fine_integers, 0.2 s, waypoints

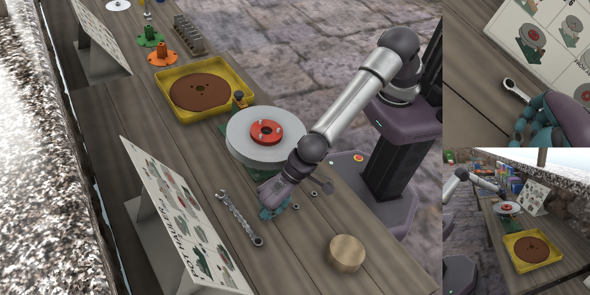R 643 364 790, 0 0 -100, 94 33 0, 5, tips 18 32 107, 18 60 108, 6 45 63, -10 43 56, -22 42 51. Base. Camera 915 874 1674, -16 -66 -73, -98 22 1
64330,36361,79028,-18187,-25557,6,544,1772,3198,10671,1802,5966,10840,641,4518,6274,-1013,4302,5553,-2208,4203,5073,0,0,0

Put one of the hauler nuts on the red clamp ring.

64286,36388,85127,-19192,-24810,23,0,1777,3839,10336,1917,5153,10449,644,4525,6258,-1024,4343,5538,-2170,4206,5059,0,0,1
